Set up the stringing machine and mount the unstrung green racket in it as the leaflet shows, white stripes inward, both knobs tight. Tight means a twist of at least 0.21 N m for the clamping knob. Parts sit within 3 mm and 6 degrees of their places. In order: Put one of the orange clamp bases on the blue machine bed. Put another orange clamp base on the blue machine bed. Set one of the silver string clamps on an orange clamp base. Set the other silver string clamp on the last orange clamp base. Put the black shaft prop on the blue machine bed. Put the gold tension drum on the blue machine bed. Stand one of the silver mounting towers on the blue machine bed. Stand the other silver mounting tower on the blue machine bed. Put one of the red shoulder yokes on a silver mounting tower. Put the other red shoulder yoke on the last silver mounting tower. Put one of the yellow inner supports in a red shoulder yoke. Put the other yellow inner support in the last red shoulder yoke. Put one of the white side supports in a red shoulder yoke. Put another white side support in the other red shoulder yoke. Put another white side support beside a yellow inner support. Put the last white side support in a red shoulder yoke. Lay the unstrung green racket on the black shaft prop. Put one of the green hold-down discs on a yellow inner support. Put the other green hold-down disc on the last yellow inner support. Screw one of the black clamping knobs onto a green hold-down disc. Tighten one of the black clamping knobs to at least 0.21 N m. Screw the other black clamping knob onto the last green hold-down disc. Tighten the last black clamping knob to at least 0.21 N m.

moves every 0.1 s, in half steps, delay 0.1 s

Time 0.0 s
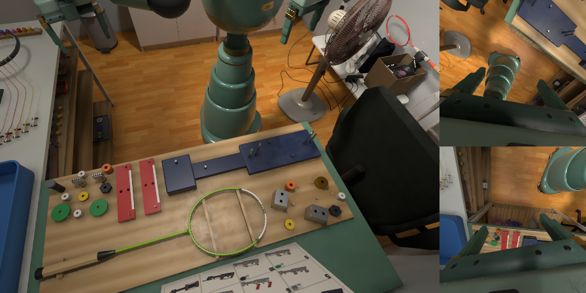C560 R409597389500600501581499558110e477549365 L564596404500600500419500441110e620551448

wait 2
R499498503503498501500
R498498508505496501500
R496496514509496504500
R494494517512494505500e503520505
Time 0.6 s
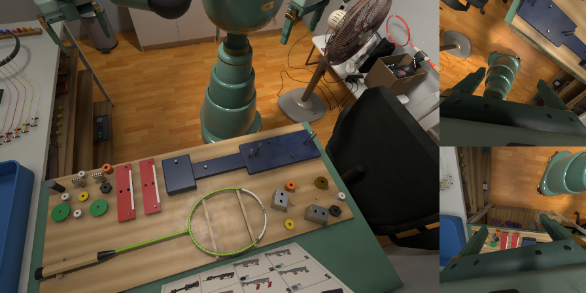C560 R409596390499600505580498560110e477550365 L564596404500600500419500441110e620551448

R492490523516490504500e504526507
R491488528520488507500e501528509
R488486532523488508500e505532509
R488484535528486509500e505538513 L501498502
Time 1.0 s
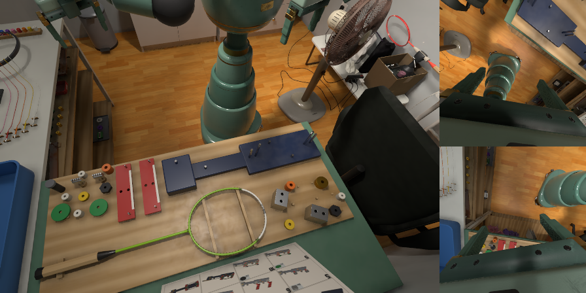C560 R407594395493598518575493565110e478556366 L564596404500600500419500441110e620552448

R486478540533484509500e506542515
R485472543537482509500e504548519
R486468545540482509500e504552523
R485462546544482509500e504556528
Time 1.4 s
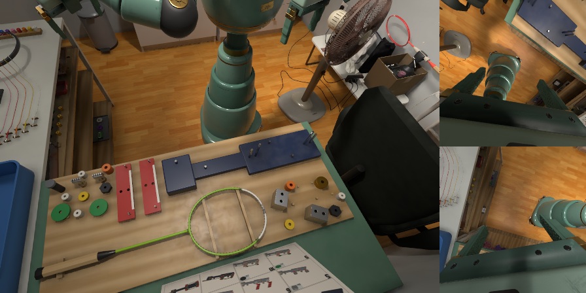C560 R404588404483590541568480571110e479566370 L564596404500600500419500441110e620551448

R487456546549482509500e503560533
R488450544554480510500e501564538
R490444543556482509500e500566544
R492438539561484509500e494568550
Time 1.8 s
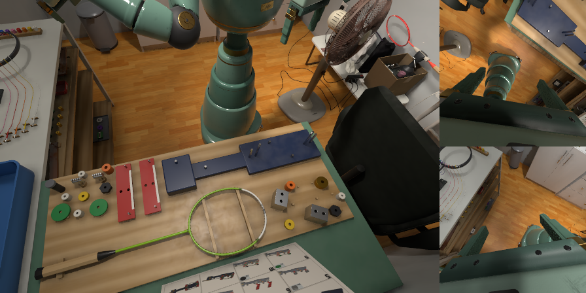C560 R402578413470568567560459568110e479578378 L564596404500600500419500441110e620551448

R497432534565486509500e492568558
R503426529569488508500e490568566
R510422522571490507500e485566573
R516422512574494508500e481566583
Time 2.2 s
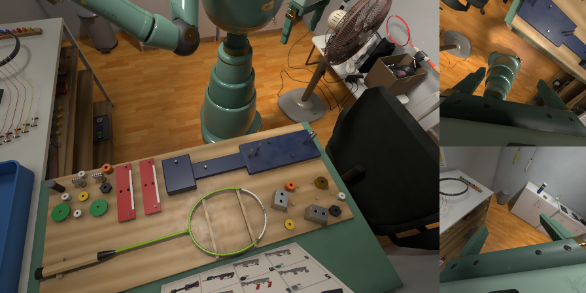C560 R402563419460527588558434547110e477592391 L564596404500600500419500441110e620551448

R524424502578498511500e476560590
R531426494580502511500e473556598
R539430484581506513500e469548606
R548440475582510515500e465540612
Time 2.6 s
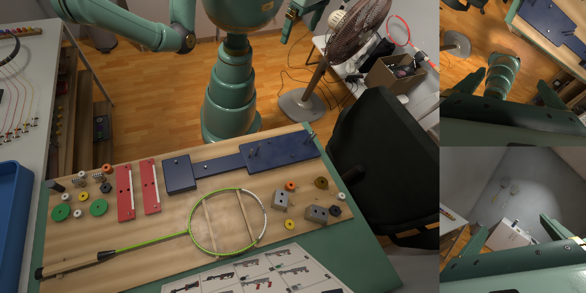C560 R408547417460473588564423505110e471604411 L564596404500600500419500441110e620551448

R556452465583514517500e462530619
R564466459584520521500e461520624
R578478448586524529500e457508626
R610484411588524549500e453496608
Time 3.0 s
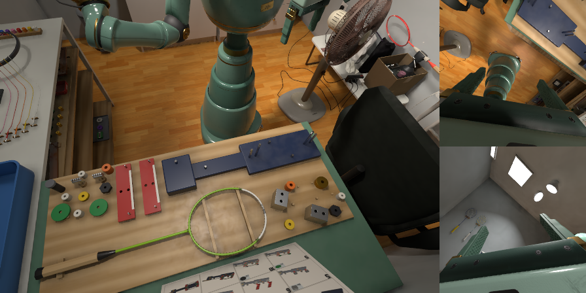C560 R422540408478422559571446455110e463608436 L564596404500600500419500441110e620551448

R651492365581516569500e453488555
R681508334568506583500e460488495
R697532325558502589500e464490458
R701558331551500593500e467488443
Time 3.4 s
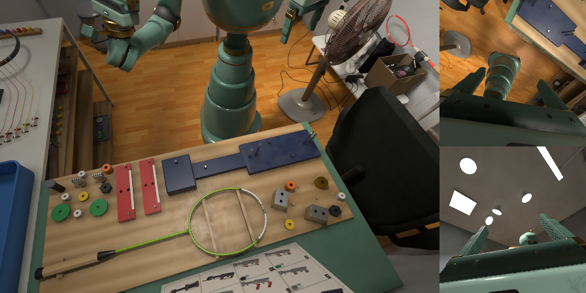C560 R457542378530406514578516439110e455606439 L564596404500600500419500441110e620551448

R699590344547502598500e468482440
R684624359543506600500e470478439
R663658374538510605500e469476442
R641684384532512608500e470474436
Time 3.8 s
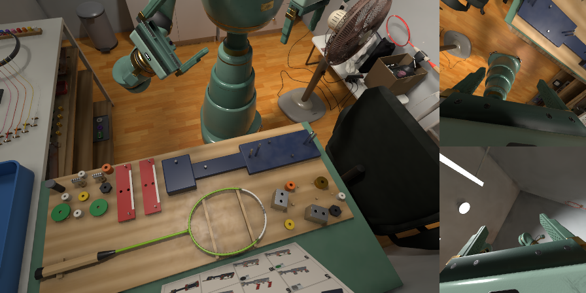C560 R495566348584447489542576451110e450603426 L564596404500600500419500441110e620551448

R630686397529506603500e479470424
R632642424528496581500e495468415
R637578458529488550500e511468415
R638536483530486531500e519468420
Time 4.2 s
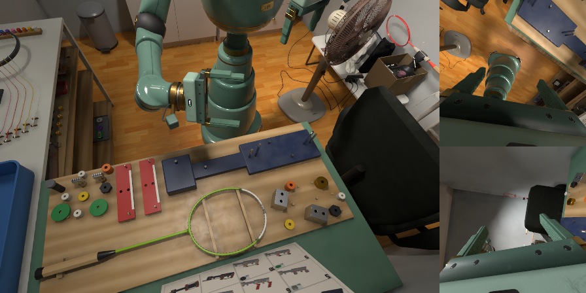C560 R524595333599501488495595468110e450597409 L564596404500600500419500441110e620551448

R627522496530488524500e519466425
R610524499528490525500e518462427
R591530498525494527500e517458433
R573536495520500530500e512454437
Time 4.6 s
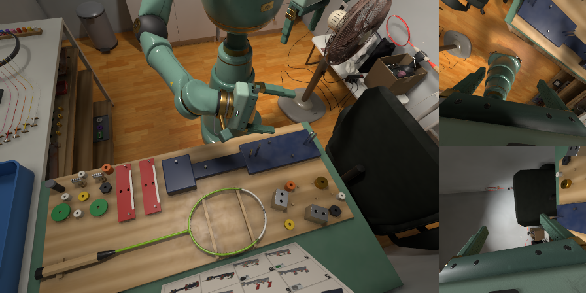C560 R548602333598520498480597486110e454589394 L564596404500600500419500441110e620551448

R553538492518504531500e509452444
R541538495518506531500e509450447
R538530510522504531500e511450450
R541520534530498531500e517450453
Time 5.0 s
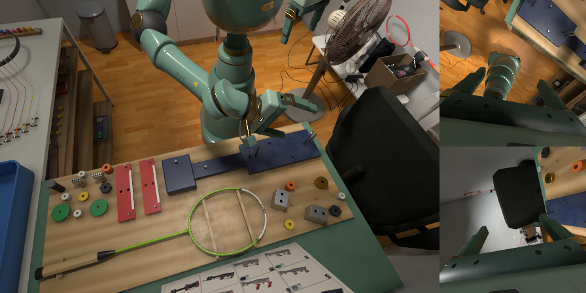C560 R559610334591541501459591500110e457580384 L564596404500600500419500441110e620551448

R543510558536494535500e522452455
R537508573538494538500e526452457
R524512574536498542500e525452463
R507514565530504545500e522450466
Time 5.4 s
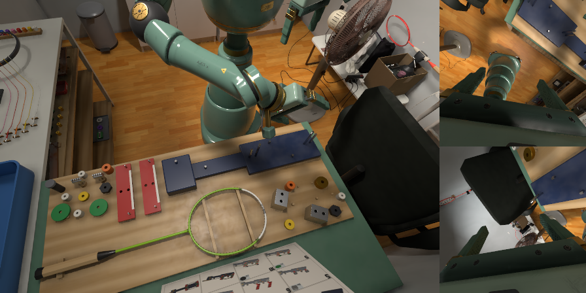C560 R566613348577561518436575520110e462570375 L564596404500600500419500441110e620551448

R491518553527508547500e520450467
R480520541522514547500e518450471
R470520531515518547500e514452476
R462518522512522544500e511454480
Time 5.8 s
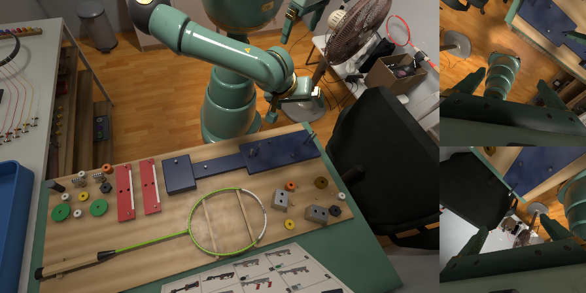C560 R563618357555581523418545536110e465560369 L564596404500600500419500441110e620551448

R457518513509524543500e511456482
R453516506505526541500e510458485
R450514501501528538500e506458487
R450512497498528536500e503458489
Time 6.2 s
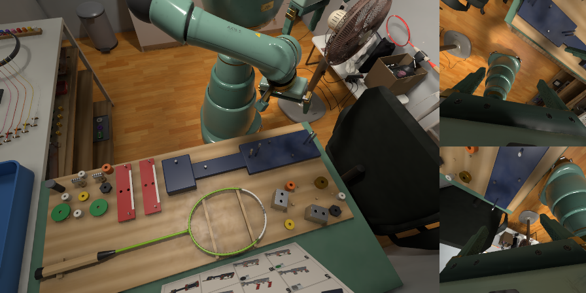C560 R553622358533593517417519553110e467551366 L564596404500600500419500441110e620551448

R450508494496528533500e504464491
R451506491495526528500e499468494
R453504490495526524500e501472495
R456502488494524522500e500472496
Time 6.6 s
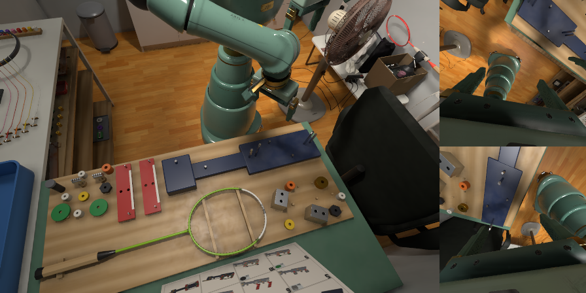C560 R543624356516598509427505568110e467545365 L564596404500600500419500441110e620551448

R461500488493522520500e502474496
R464500490494518517500e501478497
R470498492494516513500e499482498
R475498493494514510500e499486498
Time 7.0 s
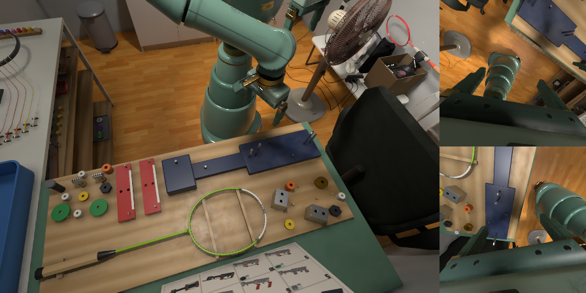C560 R535624354505600503437501578110e466540364 L564596404500600500419500441110e620551448

R481498495496510509500e503488498
R485500497497506506500
R492498498498504504500
hold
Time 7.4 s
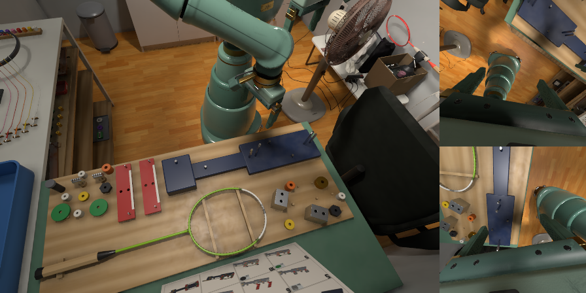C560 R532624353500600500442500581110e466538364 L564596404500600500419500441110e620551448

hold
R500498500 L523506508500500500460
L550514515500500500460
L576520521500500500462
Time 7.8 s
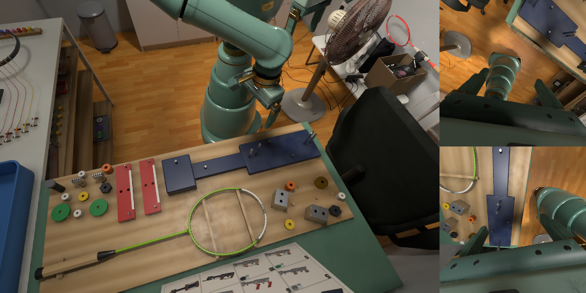C560 R532624353500600500442500581110e466538364 L569598406500600500419500441070e624552451

L592524523e558528561
L598526527500500500500e559532570
L599528528e556528574
L598528527e549524573
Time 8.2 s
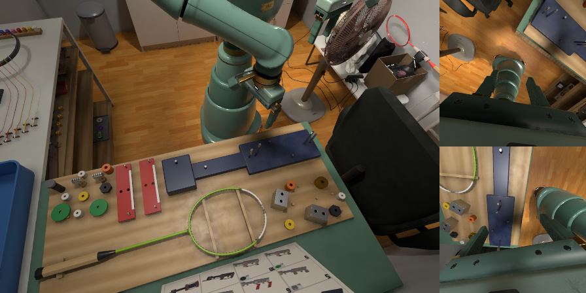C560 R532624353500600500442500581110e466538364 L589603411500600500419500441060e636558465

L597526525500500500500e541522571
L585522523e530518561
L566518518
L541510511
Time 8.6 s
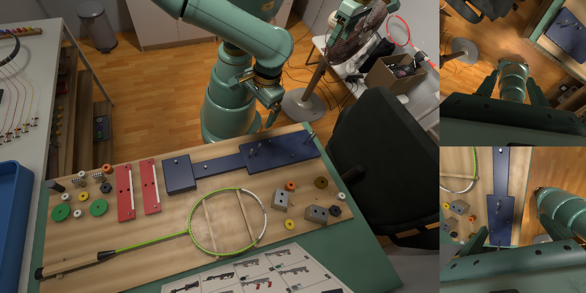C560 R532624353500600500442500581110e466538364 L606608416500600500419500441060e643562478

L519504505
L506502503
hold
hold
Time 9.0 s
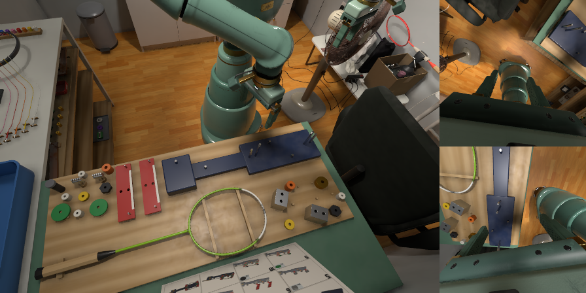C560 R532624353500600500442500581110e466538364 L609609417500600500419500441060e643562480

hold
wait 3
B501500499
B503499497
B506498494
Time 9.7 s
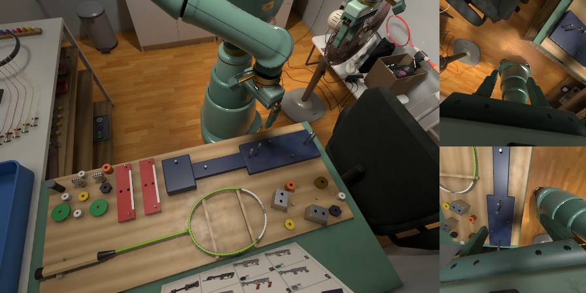C560 R532624352500600500442500582110e466538364 L609609417500600500419500442060e644562479

B510498491
B513497488
B516496485
B519496482
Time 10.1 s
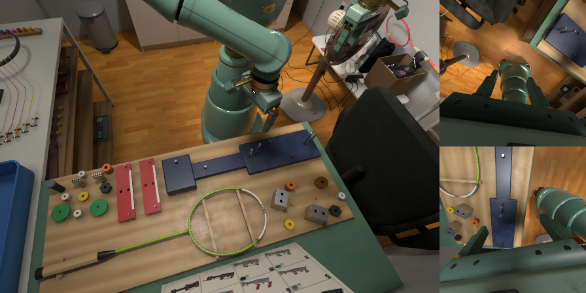C560 R529624347500600500445500583110e464538361 L609609409500600500417500444060e645562470

B521495480
B523494478
B526494476
B528494474
